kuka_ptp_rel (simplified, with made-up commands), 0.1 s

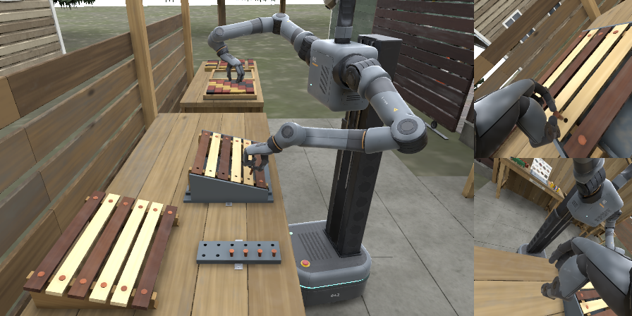R joints 101 98 -103 98 139 -104 -124, 418 -420 291, 0 1 -100, -77 64 1, 43, tips 17 17 124, 26 77 125, 6 76 125, -15 77 121. L joints -12 70 -24 133 21 -35 33, 469 230 108, 23 -4 -97, -85 47 -22, 1, tips 17 -32 108, 25 -55 109, 6 -44 67, -13 -41 59. Torso joints 707. Base. Camera 692 1239 702, -15 -87 -47, -99 17 -1

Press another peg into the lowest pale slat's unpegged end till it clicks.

R: PTP_REL {A1 0.01, A2 0.05, A3 0.00, A4 0.03, A5 -0.01, A6 -0.01, A7 -0.02}
L: PTP_REL {A1 0.04, A2 -0.12, A3 -0.11, A4 -0.10, A5 -0.12, A6 0.01, A7 -0.03}
L: GRIP(0.0)
